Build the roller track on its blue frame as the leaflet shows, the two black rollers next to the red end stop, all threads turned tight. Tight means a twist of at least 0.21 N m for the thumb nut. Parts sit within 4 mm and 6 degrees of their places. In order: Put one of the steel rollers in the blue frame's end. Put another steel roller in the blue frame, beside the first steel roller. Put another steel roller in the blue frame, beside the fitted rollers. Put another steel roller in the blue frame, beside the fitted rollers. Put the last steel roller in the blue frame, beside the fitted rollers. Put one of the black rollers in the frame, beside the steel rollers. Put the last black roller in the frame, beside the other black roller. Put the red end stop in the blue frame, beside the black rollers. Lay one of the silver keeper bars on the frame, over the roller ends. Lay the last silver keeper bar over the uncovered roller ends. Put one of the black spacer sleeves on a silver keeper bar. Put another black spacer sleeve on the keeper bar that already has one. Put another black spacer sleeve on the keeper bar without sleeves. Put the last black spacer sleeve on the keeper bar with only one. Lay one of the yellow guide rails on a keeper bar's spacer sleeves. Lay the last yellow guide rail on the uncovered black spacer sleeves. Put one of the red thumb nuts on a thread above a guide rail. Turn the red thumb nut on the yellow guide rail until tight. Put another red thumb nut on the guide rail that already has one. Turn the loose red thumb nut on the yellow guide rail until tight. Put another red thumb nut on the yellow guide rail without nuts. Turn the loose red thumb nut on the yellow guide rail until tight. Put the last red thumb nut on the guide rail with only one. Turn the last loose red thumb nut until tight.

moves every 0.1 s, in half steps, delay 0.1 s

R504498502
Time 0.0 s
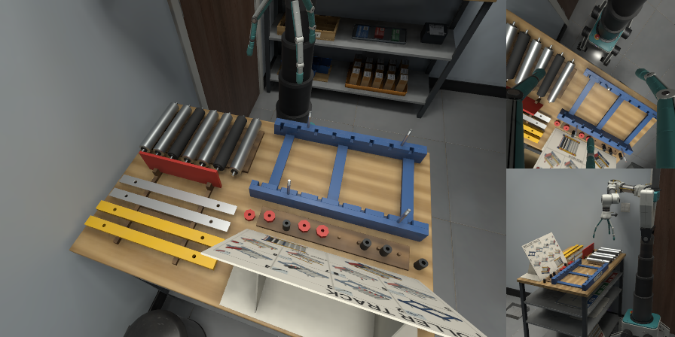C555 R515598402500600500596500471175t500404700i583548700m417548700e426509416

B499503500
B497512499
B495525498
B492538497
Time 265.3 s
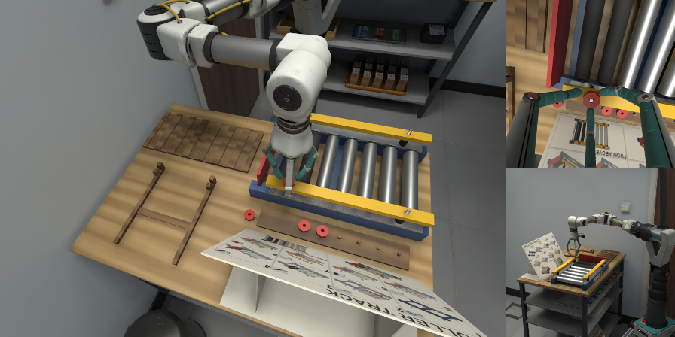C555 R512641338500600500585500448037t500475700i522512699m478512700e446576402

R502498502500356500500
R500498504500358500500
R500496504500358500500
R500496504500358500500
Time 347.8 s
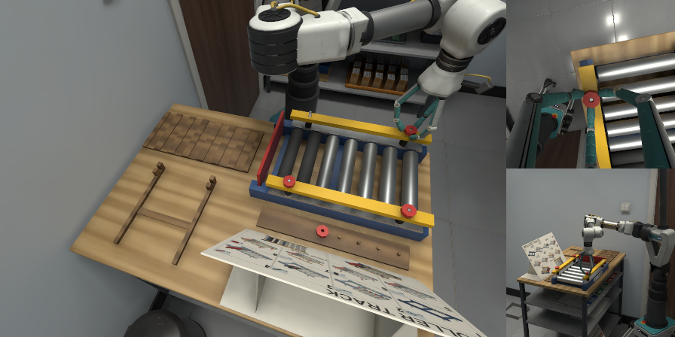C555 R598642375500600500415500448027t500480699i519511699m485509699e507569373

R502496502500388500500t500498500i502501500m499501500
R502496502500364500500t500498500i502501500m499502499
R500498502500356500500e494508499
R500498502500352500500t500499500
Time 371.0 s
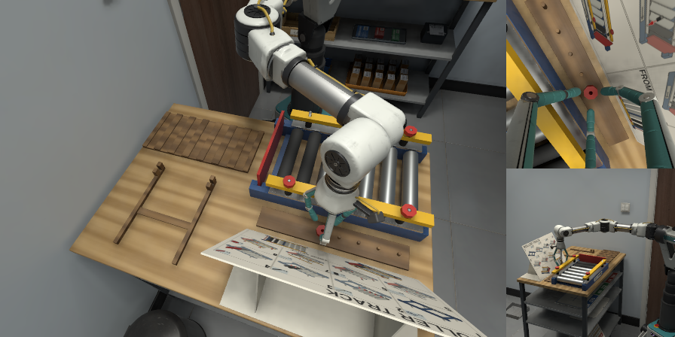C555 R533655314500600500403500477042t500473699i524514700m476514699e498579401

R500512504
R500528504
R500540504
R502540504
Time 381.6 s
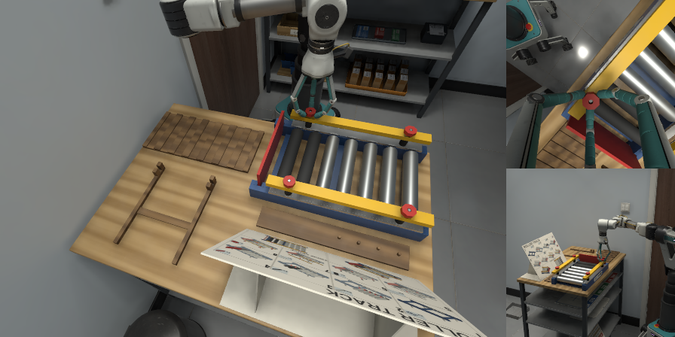C555 R534641397500600500472500404025t500482699i516510699m482509699e451581434

R502500500500650500500
R500500500500642500500t499512496i486493495m519490493
R502500502500600500500
R500498502500554500500
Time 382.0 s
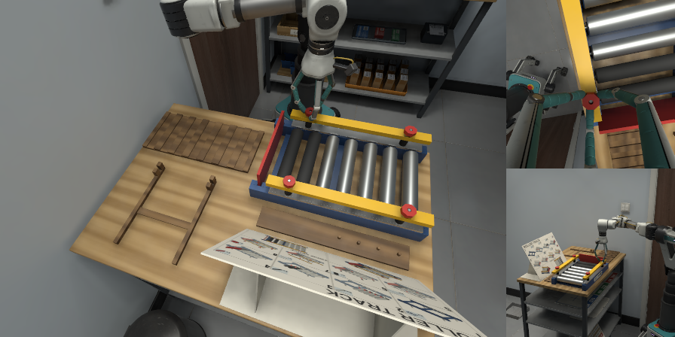C555 R534641397500600500408500460025t500483699i516511699m482509699e451581434

hold
hold
hold
Rt499509498i489494497m514491496
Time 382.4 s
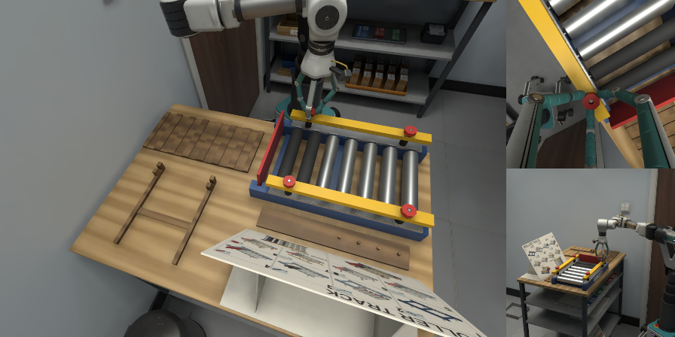C555 R534641397500600500402500482025t500483698i516510699m482510699e451581434

R502500502500496500500t500503499i496498499m505497499
R502500502500484500500t500499500i501500500m499500500
R502500502500464500500t500499500i501501500m499501500
R500498502500428500500t500498500i502501500m499501500
R500498504500392500500t500498500i502501500m499501500e494506503
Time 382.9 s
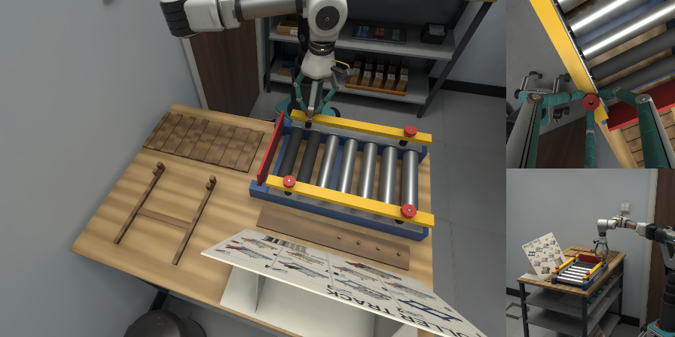C555 R534642397500600501405500470029t500481699i517511699m480511699e451581434

R500496504498368500500t500497500i503502500m498502500
R500496504498360500500i502501500
R500496502500358500500t500498500
R500498502500358500500t500498500i501500500m501500500
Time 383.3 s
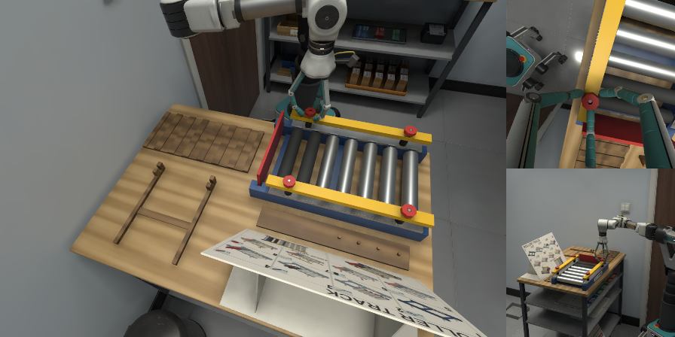C555 R534642397500600500451499413035t500478699i520513699m478513699e451581434

R502498502500356500500t500498500m501500500
R502496502500356500500i501500500e496506502
R500496504500356500500
R500496504500358500500t500499500m499500500
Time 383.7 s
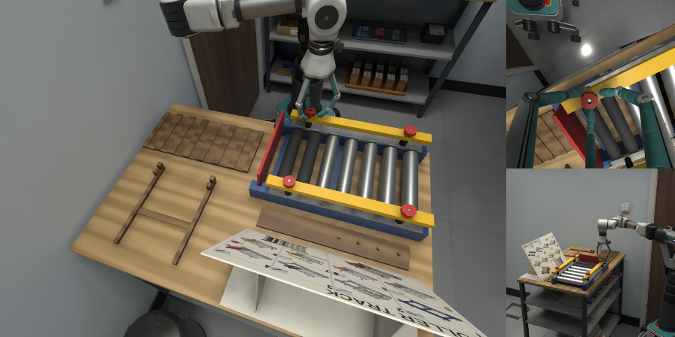C555 R534642397500600500534500406037t500476699i521513699m479513699e451581434

R500498504500358500500t500499501
R500498504500356500500
R500498502500356500500
R500496502500356500500
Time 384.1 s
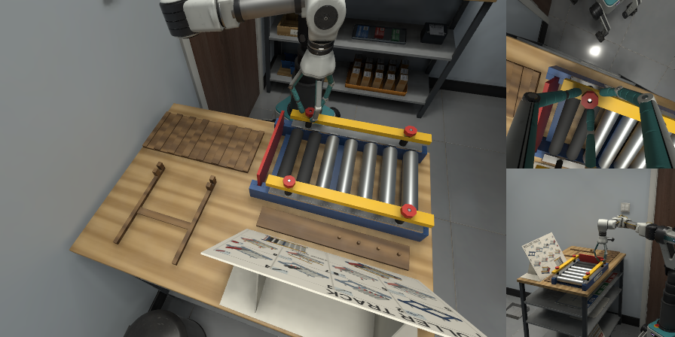C555 R534642397500600500593500463038t500474700i521513699m478513699e451581434

R502496502500358500500e498504500
R502496504500358500500
R502498504498358500500
R500498504498356500500
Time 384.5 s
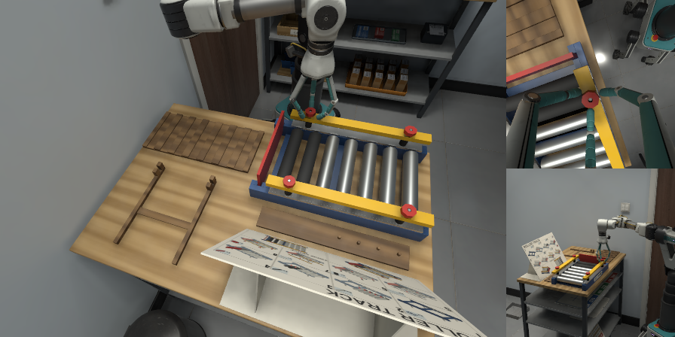C555 R534641397500600501589499545038t500474700i521513699m478513699e451582434

R500496504498356500500
R500496502500356500500e498504500
R500496502500358500500
R500498502500358500500
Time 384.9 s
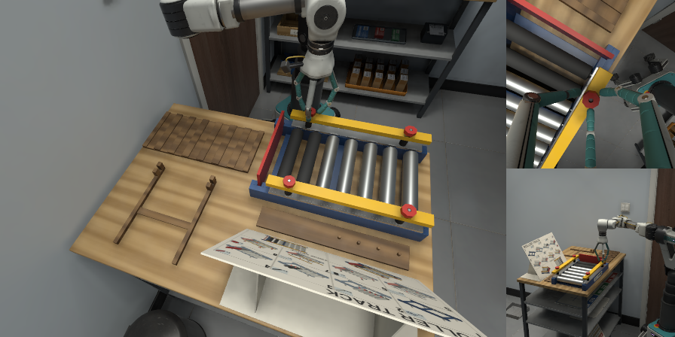C555 R534641397500600501524499597038t500474700i521513699m478513699e451581434

R500498504498358500500
R500498504498356500500
R500496504498356500500
R500496502500364500500e498504500
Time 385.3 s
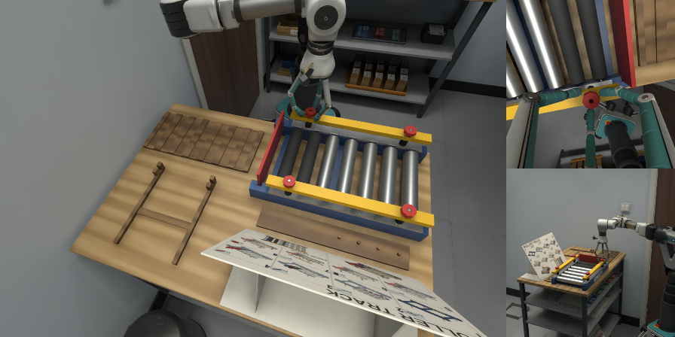C555 R533641397500600500443500582038t500474700i521513699m478513699e451582434

R502496502500404500500
R502498502500450500500
hold
hold
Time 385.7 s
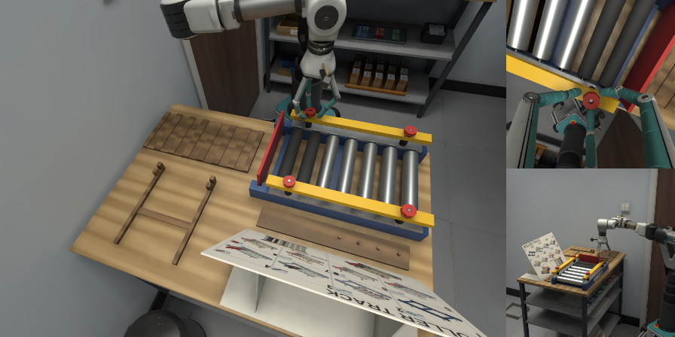C555 R534641397500600500409500542038t500474700i521513699m478513699e451582434

hold
Rt500504500i498498500m502499500
R500496502500502500500t500506500i496497500m504498500
R500496502500508500500t500506500m504498500
R500496502500522500500t500506500i496498500m504498500
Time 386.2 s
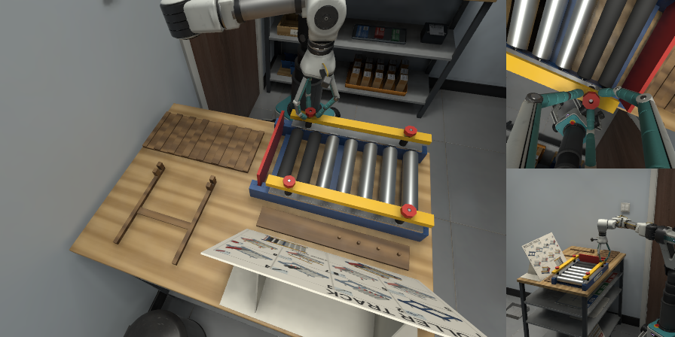C555 R533641397500600500410500543030t500479700i519511699m481511699e451582434

R502498504500560500500t500501499i496498500m504498500
R502498504500600500500t500503499i499500500m501499500
R500498504500630500500t500507497i492497497m507495497
R500498504500640500500t500512497i484494495m513491495
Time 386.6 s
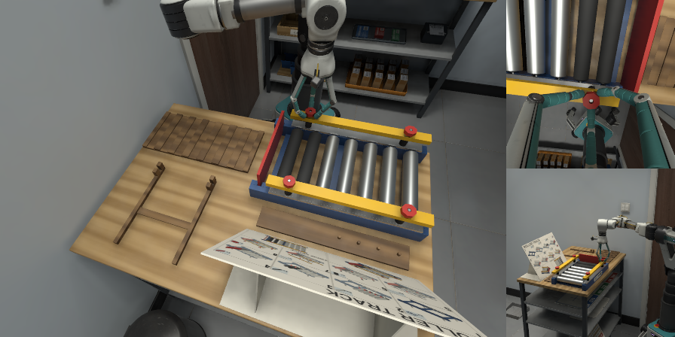C555 R534641397500600500433500574028t500481699i519509700m482511700e451582434

R500498504500642500500t500515495i479492492m516488493e498504502
R502496504500644500500i480493493
R502496504500644500500t500514496
R504496504500644500500m516489494
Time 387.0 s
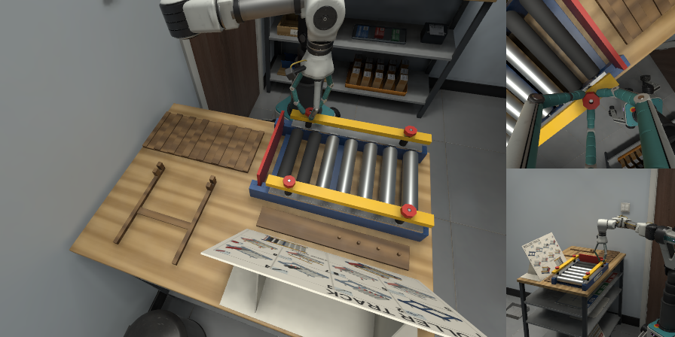C555 R533642397500600500511500599025t500483699i517508699m483510699e451582434

R504496504500644500500
R504496504500644500500
R504496502500644500500e498504500
R504496502500644500500i480495494
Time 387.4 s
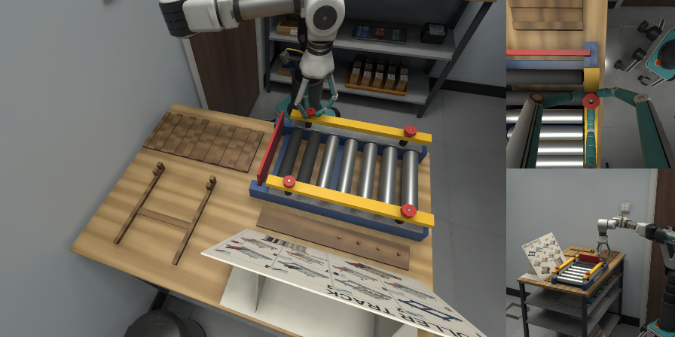C555 R533642397500600500582500557025t500482699i517508699m483510699e450581434

R504496502500644500500
R504496502500644500500
R504496500500644500500
R504496500500644500500
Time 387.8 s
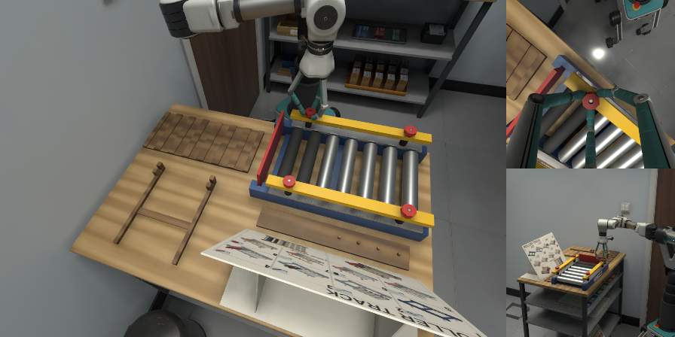C555 R533642397500600500597500476025t500482699i517508699m483510699e451582434

R504496500498644500500e496502502
R502496500498644500500
R502496500498642500500
R502496500498644500500
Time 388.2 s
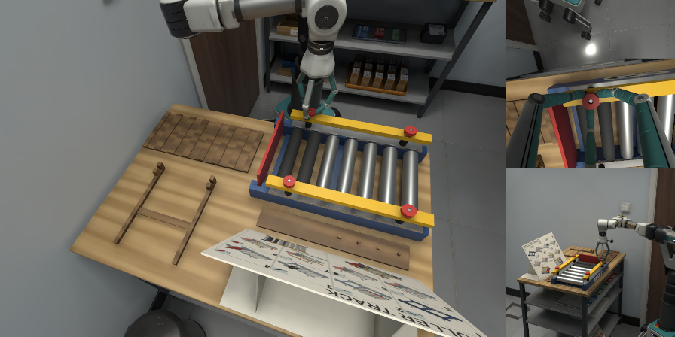C555 R533642397500600500545500411025t500482699i516509699m483510699e451581434

R500496500498644500500
R500496500498644500500e498502502
R500496500500644500500
R500496500500644500500t500513496i480495493m517489493
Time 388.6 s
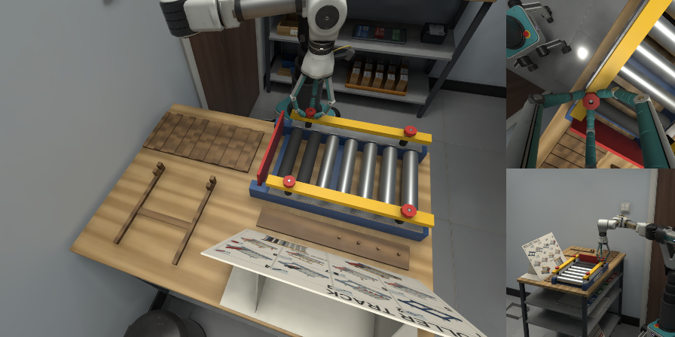C555 R534642397499600500463500407025t500483699i516509699m483510699e451581434

R498496500500644500500
R498496502498636500500
R498496502498596500500
R498496502498552500500
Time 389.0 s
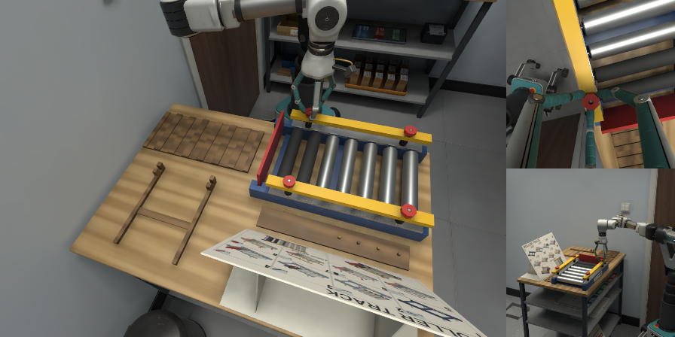C555 R534642397500600500407500464025t500483699i516509699m482510699e451581434

hold
R500496504m518491493
hold
hold
R498496504500498500500t500509497i486495495m514493495
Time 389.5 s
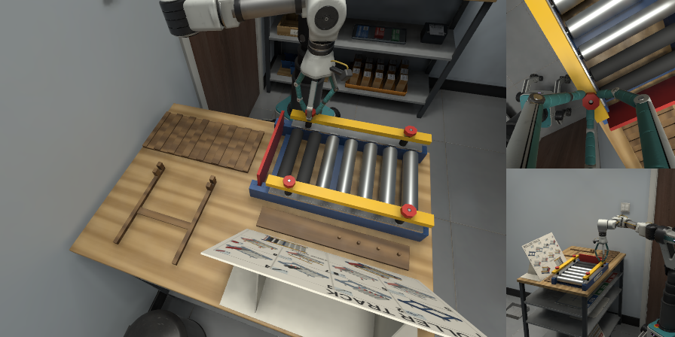C555 R534642397500600500402500478025t500483699i516510699m482510699e451581434

R498496504500494500500t500503499i495498499m505498499
R498496504500482500500t500499500i501500500m499500500e496508502
R500496504500464500500t500499500i501501500m499501500
R500496504500426500500t500499500i501501500m498501500
R500498504500392500500t500499500i501501500m498502500
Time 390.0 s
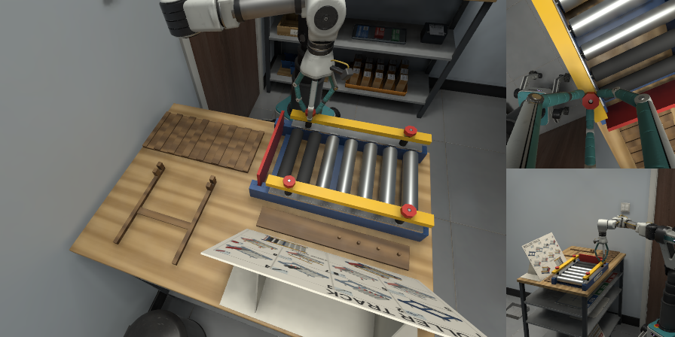C555 R534642397500600500405500470028t500480699i518510699m481510699e451581434

R500498504500368500500t500496500i503502500m497502500
R500498502500360500500t500495500i504502500m499501500
R500496502500356500500
R500496502498356500500e498506502
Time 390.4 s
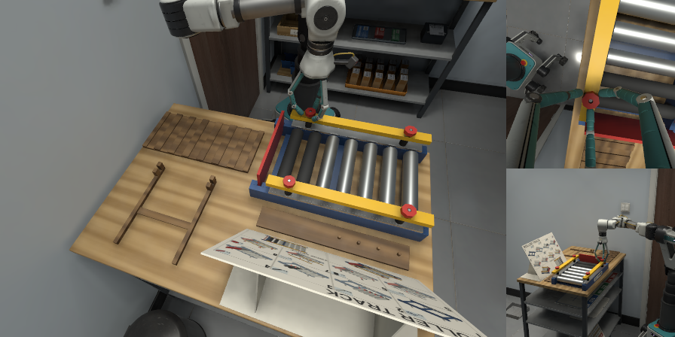C555 R533642397500600500446500416036t500476699i520512699m478512699e451581434

R500496504498356500500m500501500
R500496504500358500500
R500496504500358500500
R502496502500358500500
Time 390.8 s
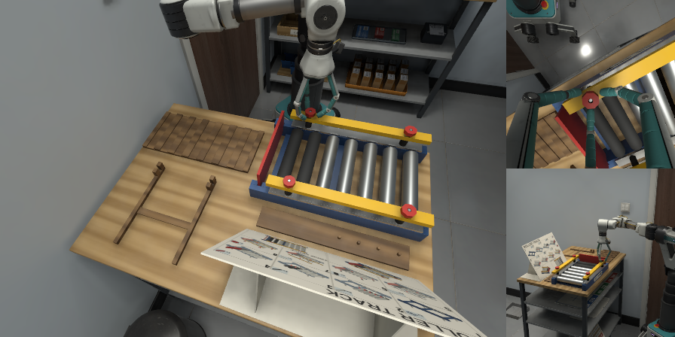C555 R533642397500600500528500404038t500474699i522513699m478513699e450582435

R500498504500356500500
R500498504500356500500
R500498504500356500500e498506500
R500496504500358500500
